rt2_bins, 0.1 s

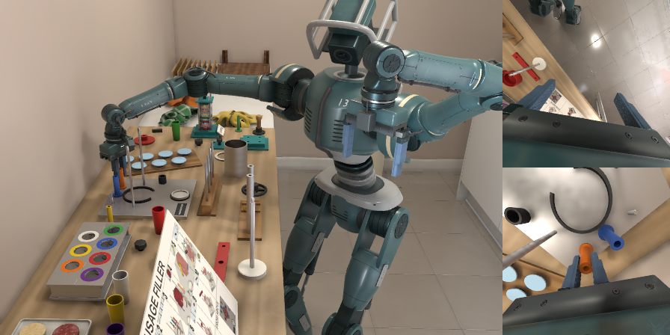R 508 -551 65, 0 0 -100, 96 27 0, 19. L 400 338 389, 0 0 -100, 0 100 0, 110. Base. Camera 1225 863 826, -61 -66 -43, -73 68 1

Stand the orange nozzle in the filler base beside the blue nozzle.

0 128 128 128 130 128 128 178 128 128 128 128 128 128 0 128 128 128
